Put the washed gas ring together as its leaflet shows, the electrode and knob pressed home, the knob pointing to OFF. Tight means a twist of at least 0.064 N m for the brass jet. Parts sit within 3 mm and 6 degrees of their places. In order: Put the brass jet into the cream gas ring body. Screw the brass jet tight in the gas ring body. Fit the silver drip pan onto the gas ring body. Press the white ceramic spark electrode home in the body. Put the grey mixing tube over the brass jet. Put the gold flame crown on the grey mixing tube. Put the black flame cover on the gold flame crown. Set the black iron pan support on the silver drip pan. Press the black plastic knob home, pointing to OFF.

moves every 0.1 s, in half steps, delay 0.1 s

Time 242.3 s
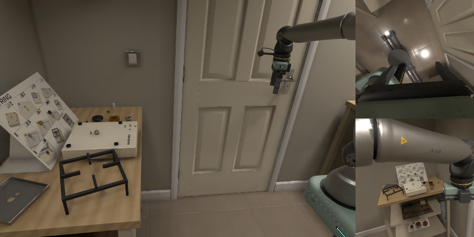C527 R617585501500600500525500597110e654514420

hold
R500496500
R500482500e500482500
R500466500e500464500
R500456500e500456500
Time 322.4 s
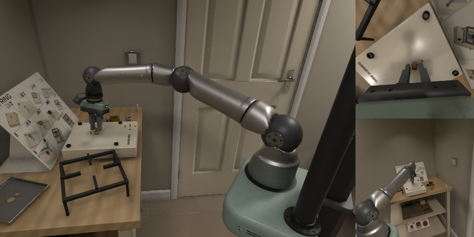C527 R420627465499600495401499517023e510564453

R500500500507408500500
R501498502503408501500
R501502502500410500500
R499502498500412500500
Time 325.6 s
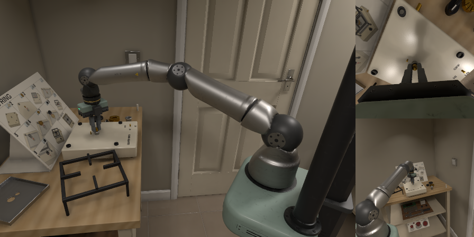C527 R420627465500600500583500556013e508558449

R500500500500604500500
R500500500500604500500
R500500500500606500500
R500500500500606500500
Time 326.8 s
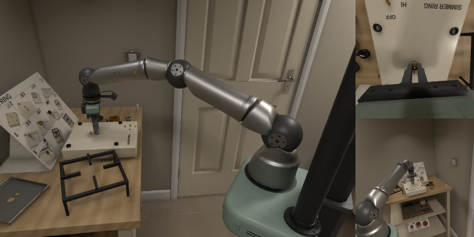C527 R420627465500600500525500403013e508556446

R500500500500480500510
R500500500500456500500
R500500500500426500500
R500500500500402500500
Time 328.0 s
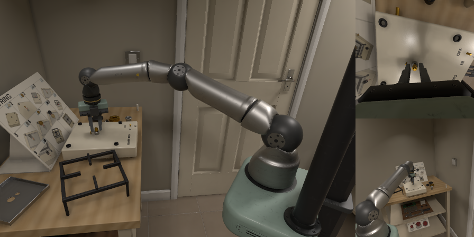C527 R420627465500600500581500559023e509560451

R500500500500388500500
R500502500500388500500
R500500500500388500500
R500500500500388500500
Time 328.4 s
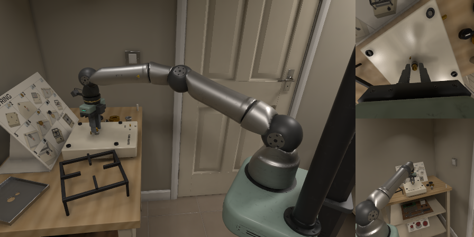C527 R420627465500600500508500600023e509563452

R500500500500388500500
R500500500500388500500
R500500500500388500500
R500500500500388500500
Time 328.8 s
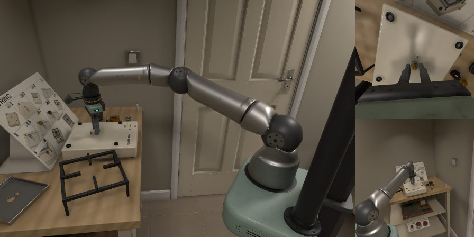C527 R420627465500600500429500570023e509564453

R500500500500388500500
R500500500500388500500
R500502500500388500500
R500500500500388500500
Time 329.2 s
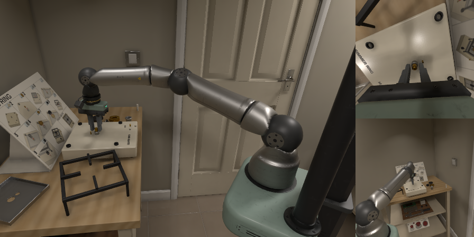C527 R420627465500600500400500491023e510566454

R500500500500390500500
R500500500500396500500
R500500500500418500500
R500500500500448500477
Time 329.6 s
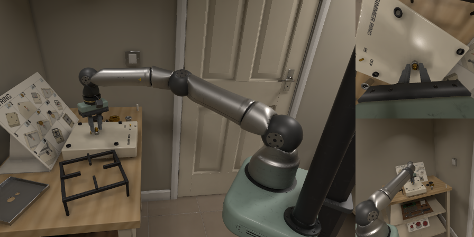C527 R420627465500600500437500422023e510567455

R502500499500490500500
R500500500500530500500
R500500500500566500500
R500500500500592500500
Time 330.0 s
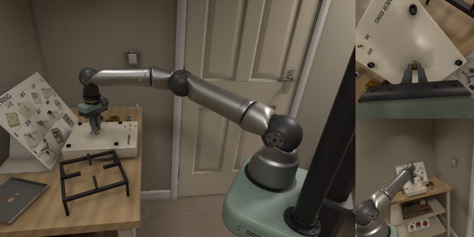C527 R420627465500600500435500424013e510567455

R500500500500604500500
R500500500499606498500
R500500500500604500500
R500500500500604500500
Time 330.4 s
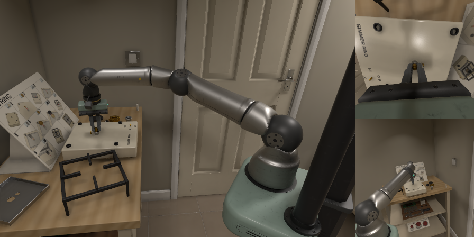C527 R420627465500600500400500493013e510566454

R500500500500606500500
R500500500500606500500
R500500500500606500500
R500500500500606500500
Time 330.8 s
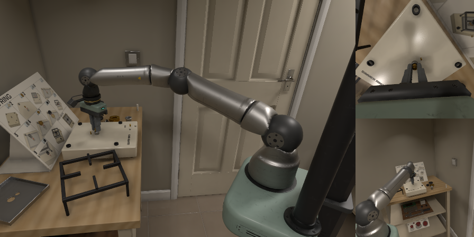C527 R420627465500600500426500568013e509564453

R500500500500606500500
R498500501500606500500
R498500501500606500500
R498500501500606500500
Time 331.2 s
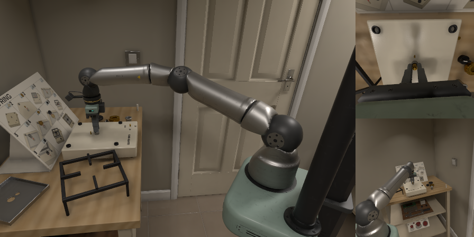C527 R420627465500600500499500600013e509563452

R498500501500606500500
R498500501500606500500
R498500501500606500500
R499500503500604500500
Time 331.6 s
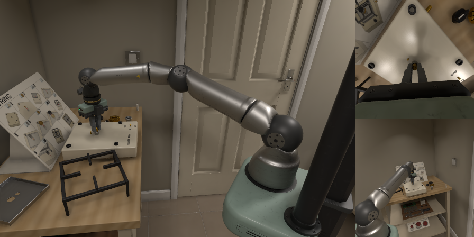C527 R420627465500600500573500569013e509561451

R499500503500604500500
R499500503502606499500
R499500503502606499500
R499500503500606500500
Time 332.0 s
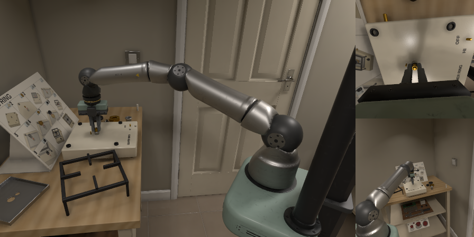C527 R420627465500600500600500495013e508559449

R501500502500606500500e496486489
R501500502500606500500
R501500502502604499500
R501500502502598499500
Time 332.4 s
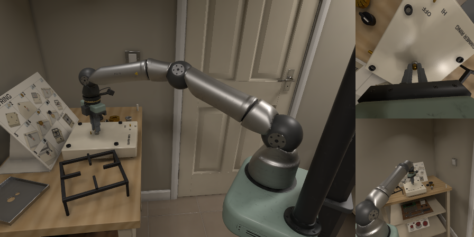C527 R420627465500600500564500424013e508557447

R501500502500576500500
R501500502500552500500
R501500502500528500500
hold
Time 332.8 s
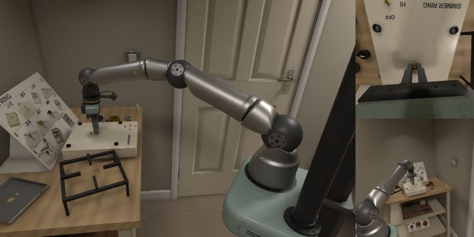C527 R420627465500600500518500402013e508556446

hold
R501500502500480500510
R501500502500458500500
R501500502500432500500
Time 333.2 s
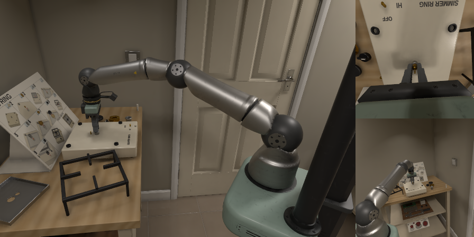C527 R420627465500600500527500404023e508556447

R499500498500408500500
R499502498500398500500
R500500500500396500500
R500500500502394499500
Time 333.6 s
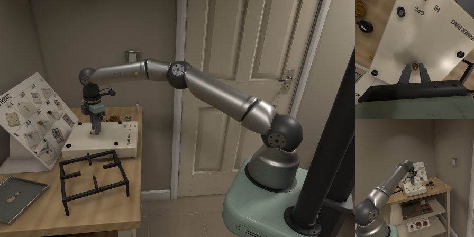C527 R420627465500600500583500444023e508558449

R500500500500394500500
R500500500500394500500
R500500500500394500500
R499500498500394500500
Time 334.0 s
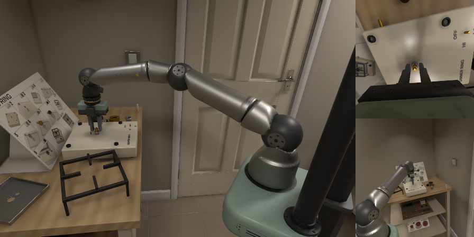C527 R420627465500600500597500522023e509560450

R500500500500394500500
R500500500500394500500
R500500500500394500500
R500500500500396500500
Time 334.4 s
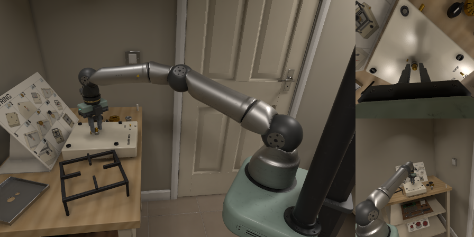C527 R420627465500600500550500587023e509562452

R500500500500396500500
R500500500500394500500
R500500500500394500500
R500500500500394500500
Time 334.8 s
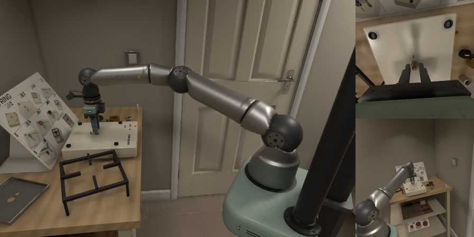C527 R420627465500600500471500596023e509563453

R500502500500394500500
R500500500500394500500
R500500500499394498500
R500500500499394498500
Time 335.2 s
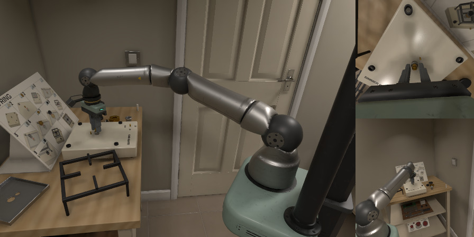C527 R420627465500600500410500544023e509565454

R500502500500394500500
R501500502500394500500
R500498500500394500500
R499500498500396500500
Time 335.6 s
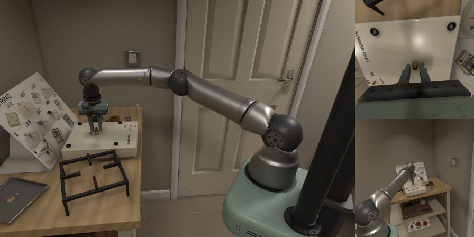C527 R420627465500600500407500464023e510567455

R500500500500402500500
R500502500500424500500
R500500500500452500477
R500500500500492500500
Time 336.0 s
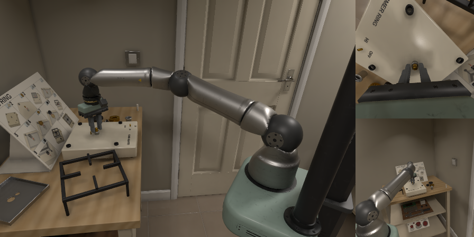C527 R420627465500600500447500415023e510568455

R500500500500532500500
R500500500500568500500
R500500500500592500500
R500500500500602500500
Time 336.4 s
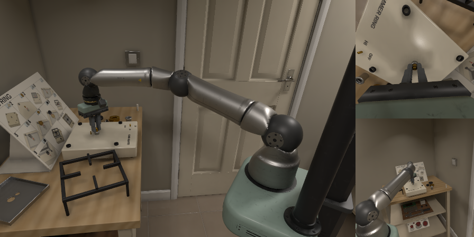C527 R420627465500600500423500437013e510567455

R500500500500604500500
R500500500500606500500
R500500500500606500500
R500500500500606500500
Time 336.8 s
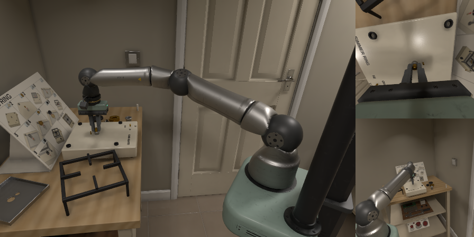C527 R420627465500600500401500512013e510566454

R500500500500604500500
R500500500500606500500
R500500500500606500500
R500500500500606500500
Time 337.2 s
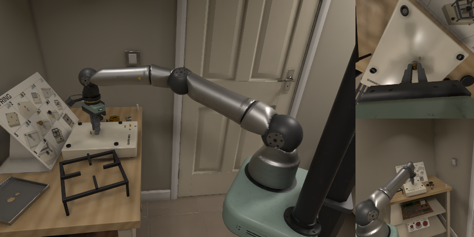C527 R420627465500600500441500581013e509564453

R500500500500606500500
R500500500500606500500
R498500501500604500500
R498500501500606500500
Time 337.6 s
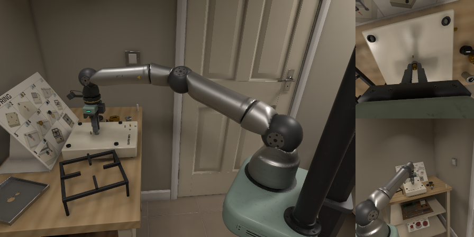C527 R420627465500600500518500598013e509563452

R498500501500606500500
R498500501500606500500e501486490
R498500501500606500500
R499500503500606500500
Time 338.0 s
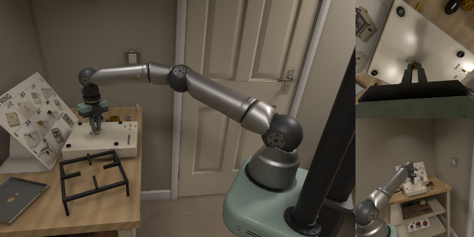C527 R420627465500600500584500554013e509560450

R499500503500606500500
R501500502502606499500
R501500502502606499500
R501500502500606500500
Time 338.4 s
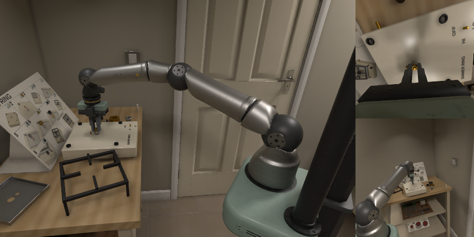C527 R420627465500600500597500475013e508559449

R501500502500604500500
R501500502502604499500
R501500502502598499500
R501500502500576500500
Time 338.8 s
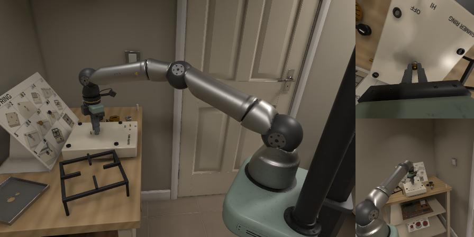C527 R420627465500600500549500413013e508557447

R501500502500552500500
R501500502500526500500
R501500502500508500500
hold
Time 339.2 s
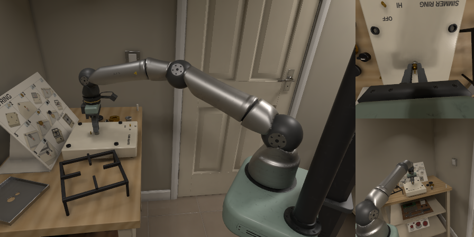C527 R420627465500600500518500402013e508556447

hold
R501500502500480500510
R501500502502458499500
R501500502502432499500
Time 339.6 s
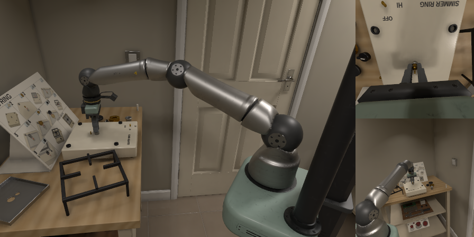C527 R420627465500600500528500404013e508557447

R501500502500408500500
R500500500500398500500
R498500497500396500500
R499500498500394500500
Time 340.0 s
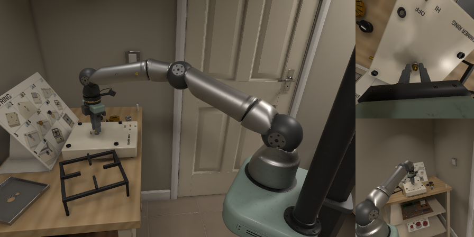C527 R420627465500600500583500445023e508559449

R501502502500394500500
R500500500500394500500
R499500498500394500500
R500500500500396500500
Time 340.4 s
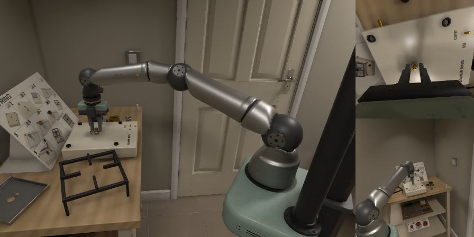C527 R420627465500600500597500523023e509561450

R500500500500396500500
R500500500500394500500
R500500500500394500500
R501500502500396500500
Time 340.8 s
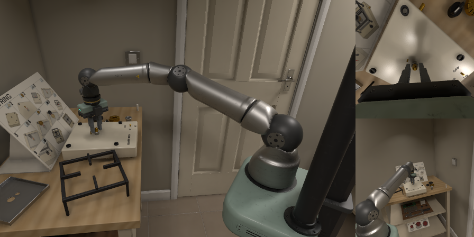C527 R420628465500600500550500587023e509562452

R500500500500396500500
R499500498500394500500
R500500500500394500500
R500500500498394501500
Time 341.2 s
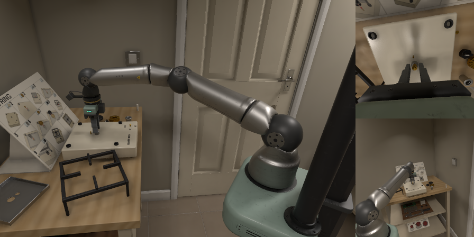C527 R420627465500600500471500596023e509564453

R500500500500396500500
R500500500500398500500
R500500500500402500500
R500502500500422500500
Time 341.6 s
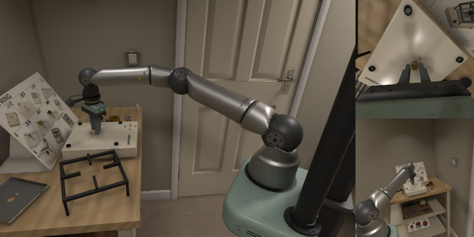C527 R420627465500600500411500546023e510565454

R500500500500450500477
R500500500500492500500
R500500500500530500500
R500500500500562500500
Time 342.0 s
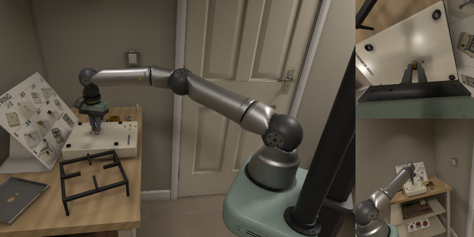C527 R420627465500600500403500524013e510566454

R500500500500586500500
R500500500500596500500
R500500500500598500500
R500500500500600500500
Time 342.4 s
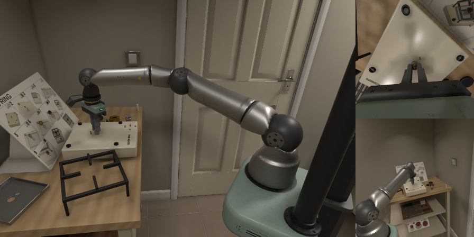C527 R420628465500600500438500578013e510564454

R498500501500600500500
R498500501500600500500
R498500501500600500500
R498500501500600500500
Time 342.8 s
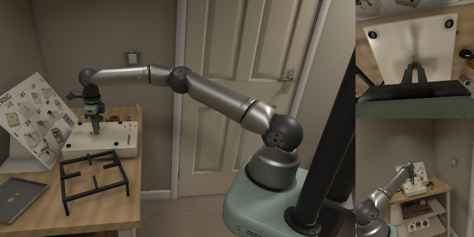C527 R420628465500600500510500599013e509563452

R498500501500600500500
R498500501501598502500e498486492
R498500501501598502500
R499500503500598500500
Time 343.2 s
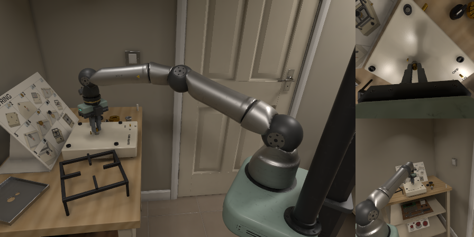C527 R420628465500600500576500565013e509561451

R499500503500594500500
R499500503500574500500
R500500500500550500500
R500500500500526500500
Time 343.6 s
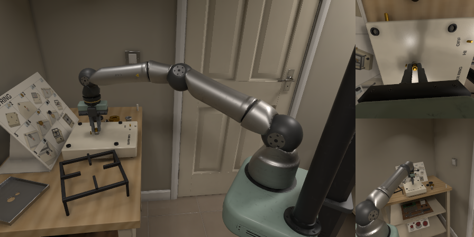C527 R420628465500600500600500509013e509560450

hold
hold
R500500500500506500500
R500500500500516500500
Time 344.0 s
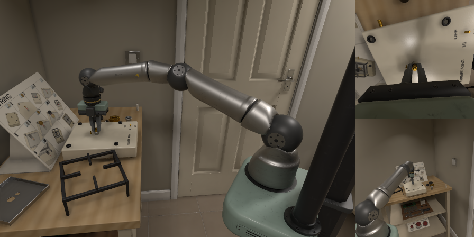C527 R420628465500600500600500501013e509560450

R500500500500526500500
R500500500500530500500
R499500498500526500500
R499500498500520500500
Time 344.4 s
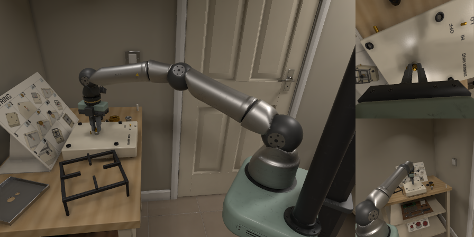C527 R420628465500600500598500482013e508559449

hold
R500500500500504500500
hold
hold
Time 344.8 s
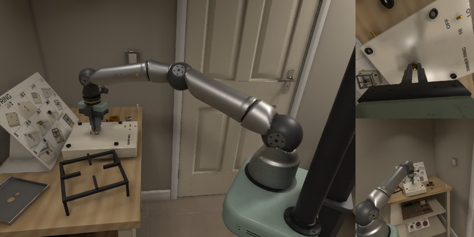C527 R420628465500600500597500476013e508559449

R500500500500500500512
hold
hold
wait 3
R500494500
